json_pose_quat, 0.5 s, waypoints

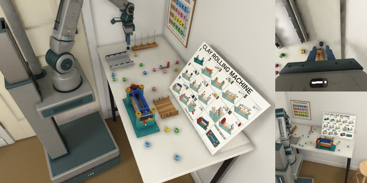R 505 146 60, -1 0 -100, 25 97 0, 32. Camera 24 -932 796, 32 62 -72, 89 -46 0
{"arm": {"position": [0.505, 0.146, 0.060], "rotation": [0.005, -0.128, -0.992, -0.001], "gripper": 0.032}}

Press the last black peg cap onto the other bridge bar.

{"arm": {"position": [0.505, 0.146, 0.044], "rotation": [0.000, -0.129, -0.992, 0.000]}}
